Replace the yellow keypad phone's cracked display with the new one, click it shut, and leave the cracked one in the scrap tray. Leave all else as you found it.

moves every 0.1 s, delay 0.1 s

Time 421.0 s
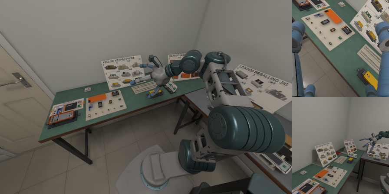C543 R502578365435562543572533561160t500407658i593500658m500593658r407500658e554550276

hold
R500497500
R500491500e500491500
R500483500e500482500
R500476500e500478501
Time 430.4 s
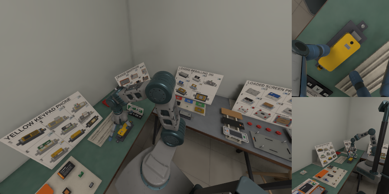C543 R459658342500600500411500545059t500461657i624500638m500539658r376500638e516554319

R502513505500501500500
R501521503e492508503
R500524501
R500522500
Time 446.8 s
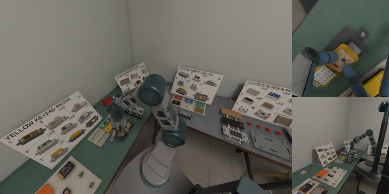C543 R457671339500600500411500546019t500481658i624500638m500519657r376500638e508558320

Ri493500506r507500506
Ri493500505r507500505
Ri493500505r507500505
R500500500i493500505r507500505
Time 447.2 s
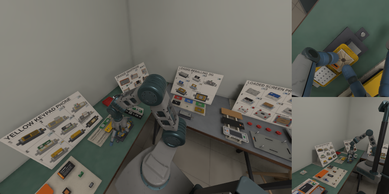C543 R457671339500600500411500546016t500482657i616500645m500517657r384500645e508558320

R500496500i493500505r507500505
R500491500i493500505r507500505
R500480500
R500470501i498500501r502500501
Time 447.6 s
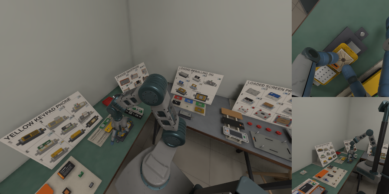C543 R457669339500600500411500546016t500482657i608500651m500517657r392500651e509557320

R500458501i501500499r499500499
R497452503501500500500
R486459513504500503500i499500500r501500500
R475472523508499506500
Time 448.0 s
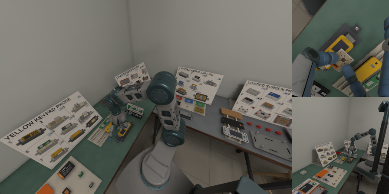C543 R457652339499600501411499546016t500482657i606500651m500517657r394500651e517553317

R471482528511499509500i496500502r504500502
R472486528513498511500
R473489529514498512500
R472491532514498512500
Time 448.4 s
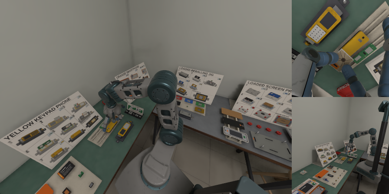C543 R445643351487598515412481543016t500482657i603500653m500517657r397500653e517552317

R470492536514498511500
R470493539513498510500e487507505
R469495542510498507500
R470497545507498504500
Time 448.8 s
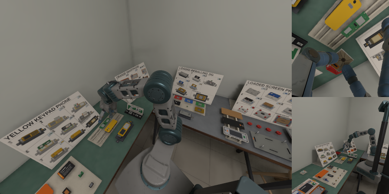C543 R433639366471590532415461535016t500482657i603500653m500517657r397500653e513554319

R469500548505498501500
R472502549502498499500
R474504549498498497500
R476506551495498495500
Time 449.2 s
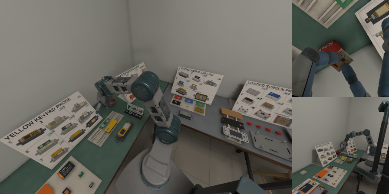C543 R420638386469588536415457530016t500482657i603500653m500517657r397500653e500559329

R478509551492498493500
R480510549490498492500
R483511544489498492500
R486512539489498493500e459544542
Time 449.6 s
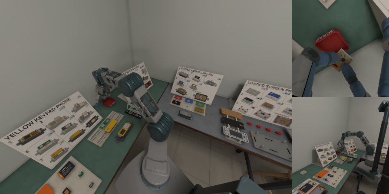C543 R411641407477594524410470531015t500482657i603500653m500517657r397500653e481570346

R490519534492499495500e467548536
R494532528495500497500
R495542519498500498500
R497545509
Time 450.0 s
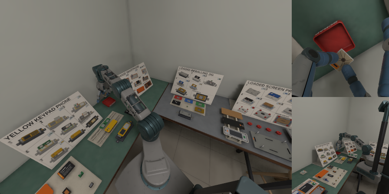C543 R407651421486598511407483532015t500482657i602500653m500517657r397500653e466589362

R499539503
R502529502501501501500
R500518501
hold
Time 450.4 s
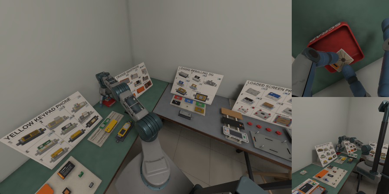C543 R406667423486599510407484532016t500482657i602500653m500517657r397500653e464597364

hold
hold
hold
R500505501
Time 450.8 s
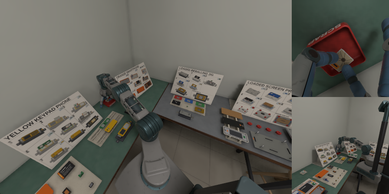C543 R406669423486598511407483533016t500482657i602500653m500517657r397500653e464597364

R500509502
R500511502
R500511501
R501510501
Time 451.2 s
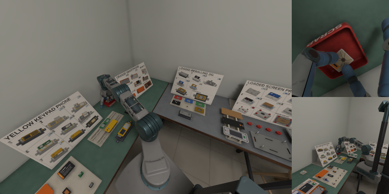C543 R406672424486598511407483533016t500482657i602500653m500517657r397500653e463599364

R500509501
R500507500
R500505500m500495497
Rt500501499i505500497m500498498r495500497
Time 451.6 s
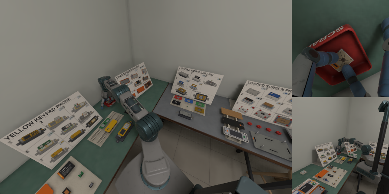C543 R406676424486598511407483533016t500482657i602500653m500517657r397500653e463600365

Rt500497500i514500491m500503500r486500491
Rt500494501i514500491m500507501r483500488
Rt500494501i514500490r484500488
Ri511500491
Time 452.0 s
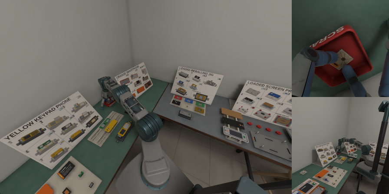C543 R406677424486598511407483533021t500479657i613500647m500519657r386500646e463601365

hold
hold
R500491499t500499500r499500499e503500499
R500480499r499500499e501495500
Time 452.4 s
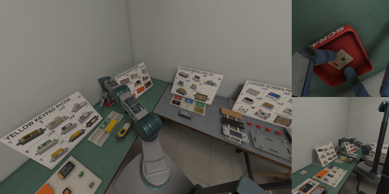C543 R406677424486598511407483533028t500476657i624500638m500524657r377500639e463601365

R500467500e501488498
R500458500
R500451500
R500450499t500501500m500499500
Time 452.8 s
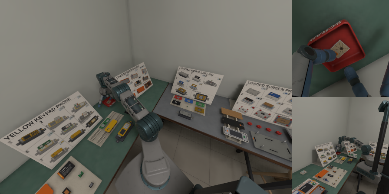C543 R406664424486598511407483532029t500475657i624500638m500524657r376500638e464596364

R501459492503500502500t500504499i498500502m500494498r502500502e510470487
R504469484507500505500t500501500i500500501m500499500r500500501e525456477
R508477479511501507500t500504498i498500502m500493497r502500502e534456469
R508484477514501508500t500500501i501500499m500501501r499500499
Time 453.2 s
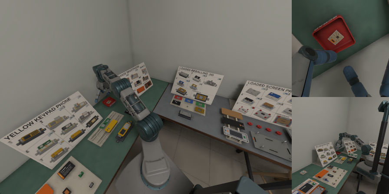C543 R407646421482597516408478532024t500478657i623500639m500521657r377500639e469583359

R508487474515500508500t500500501
R512486470514500509500
R516488463510500507500
R518492456505500504500
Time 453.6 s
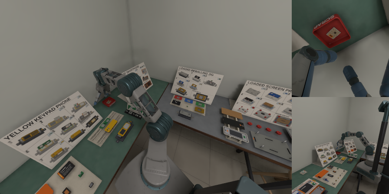C543 R410639411471588536412460526024t500478658i624500638m500521657r376500638e485568343

R521497454
R524502455498500499500
R524506460
R521509466
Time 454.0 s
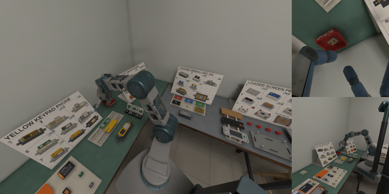C543 R418637394467585541414455524024t500478658i624500638m500522657r376500638e499559330

R514512478498500499500
R508514489
R503510496
R500504498
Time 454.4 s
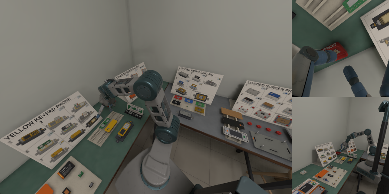C543 R426642382468586539414456525024t500478658i624500638m500522657r376500638e504556325

hold
hold
hold
B495500497
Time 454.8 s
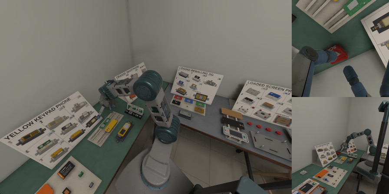C543 R426643381468586539413457525024t500478658i624500638m500522657r376500638e504556325

B485500489
B474500480
R502498500 B463501472
B453502464
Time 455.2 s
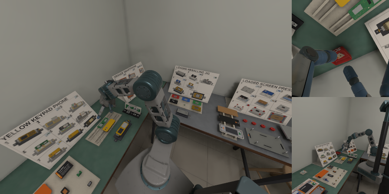C543 R426643381468587539413457525024t500478658i624500638m500522657r376500638e504556325

B445502459
R502499499 B440502458
B437503455
B436503453
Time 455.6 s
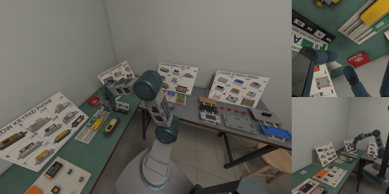C543 R426643381468587539413457525024t500478658i624500638m500522657r376500638e504556325

B438503456
B443502460
B449502464
B458501470
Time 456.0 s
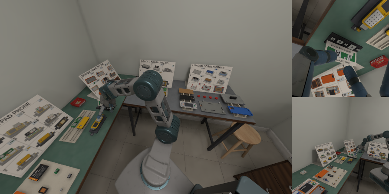C543 R426643382468586539413457525024t500478658i624500638m500522657r376500638e504556326

B468501477
R498501500 B479501486
R498501500 B491500495
B498500504
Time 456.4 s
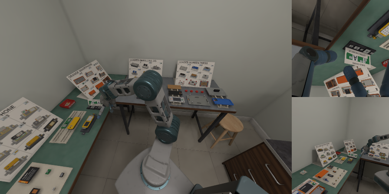C543 R426643382468586539413457525024t500478658i624500638m500522657r376500638e504556326

B500500512
B501500521
R500499499 B501500530
R498501500 B500500538
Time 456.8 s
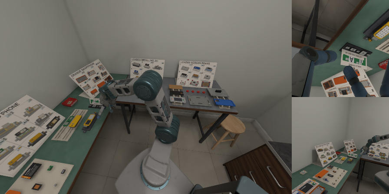C543 R426643381468586539413457525024t500478658i624500638m500522657r376500638e504556326

R499500499500499500500 B500500545
B500500553
R500500500 B500500559
B500500565
